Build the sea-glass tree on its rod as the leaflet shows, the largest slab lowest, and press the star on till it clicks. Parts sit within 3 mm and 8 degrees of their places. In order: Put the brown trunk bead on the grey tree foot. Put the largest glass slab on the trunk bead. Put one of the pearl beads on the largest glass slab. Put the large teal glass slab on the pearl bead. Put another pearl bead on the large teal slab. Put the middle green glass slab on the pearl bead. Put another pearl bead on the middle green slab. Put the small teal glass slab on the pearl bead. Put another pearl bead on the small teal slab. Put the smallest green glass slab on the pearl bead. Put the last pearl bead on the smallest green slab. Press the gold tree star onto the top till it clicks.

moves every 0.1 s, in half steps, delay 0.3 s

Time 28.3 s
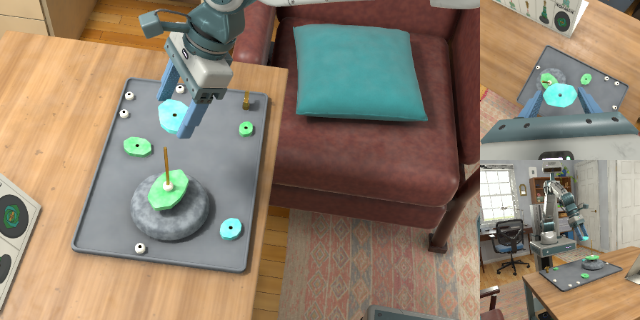C553 R481672395466592483455500589070e582596380

R500502496
hold
hold
R503504501
R504508502
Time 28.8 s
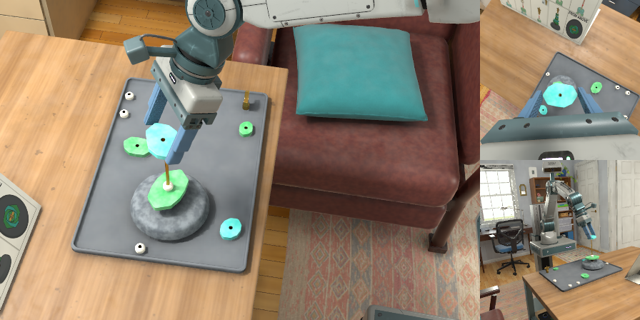C553 R480673388465592482453500588070e582596378

R504512502
R501516502
R500518500
R500524500
R500544500
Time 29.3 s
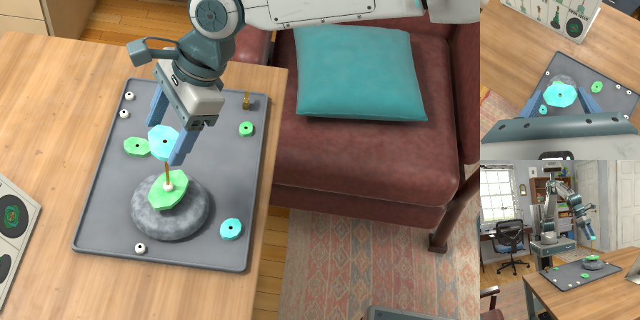C553 R480675388466592482453500588070e582596378

R500564500
R500578500
R501578502
R501566502
R500548500
